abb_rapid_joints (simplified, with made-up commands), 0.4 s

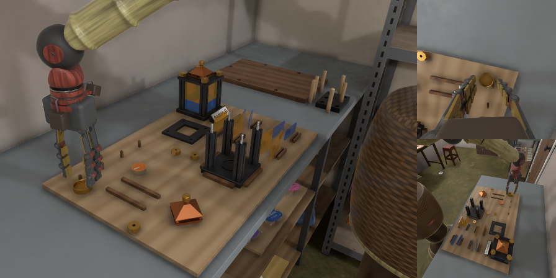R joints -43 64 15 43 0 57 -71, 624 548 62, 0 0 -100, 91 41 0, 54. Torso joints 321. Camera -21 871 546, 56 -66 -50, -74 -67 5
MoveAbsJ [-42.6,63.9,15.2,43.3,0.1,57.1,-71.5], v10, fine, tool0;
g_MoveTo 54.3;
Set_torso [321.5];

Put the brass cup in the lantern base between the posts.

MoveAbsJ [-42.7,64.9,15.3,42.9,0.0,56.3,-71.3], v40, fine, tool0;
